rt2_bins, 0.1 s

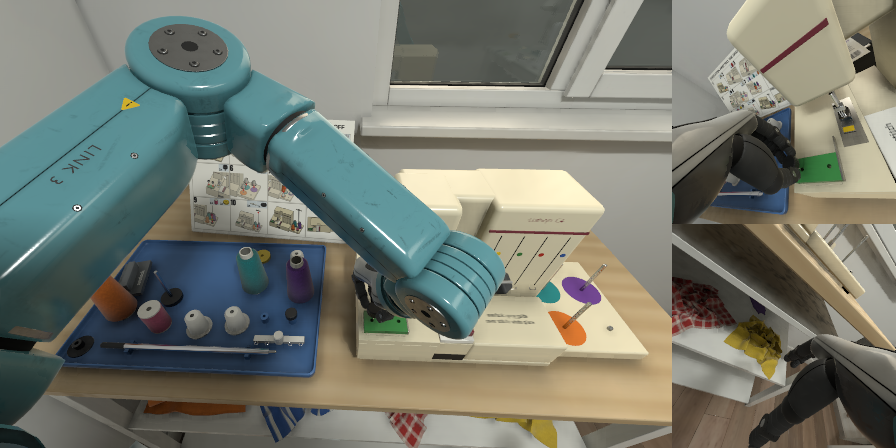R 341 -361 678, 0 0 -100, 100 0 0, 96, tips 15 -12 123, 21 106 124, 4 106 125. L 410 67 939, 0 0 -100, -65 -76 1, 14, tips 15 -31 124, 24 -60 125, 7 -61 125. Base. Head 22 42. Camera 160 31 1332, 69 28 -67, 38 -93 0

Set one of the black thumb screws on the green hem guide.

0 128 128 128 128 128 128 0 128 128 128 128 128 128 128 128 128 128 128 123 128 128 128 255 128 128 128 128 128 128 128 128 128 128 128 128 128 128
